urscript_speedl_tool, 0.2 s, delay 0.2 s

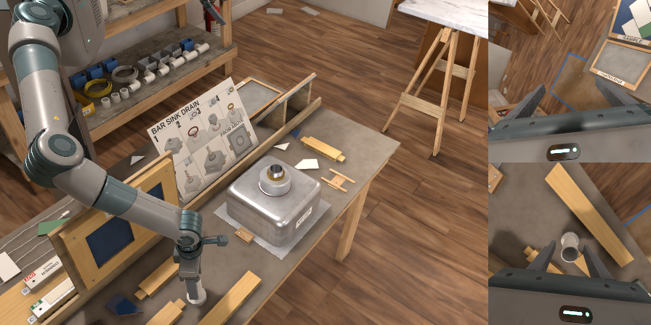R -134 1097 634, 0 100 1, -3 1 -100, 70. L -87 827 1799, 49 82 30, -3 36 -93, 128. Base. Camera 1979, 0 70 72, 100 0 0

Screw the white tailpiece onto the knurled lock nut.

speedl(in_tool([-0.001, 0.002, 0.010, 0.00, 0.00, 0.00]), a=5) # right
rq_move(116) # right
speedl(in_tool([0.000, 0.000, 0.000, 0.00, 0.00, 0.00]), a=5) # left
rq_move(1) # left
set_base([0.000, 0.000, 0.00])
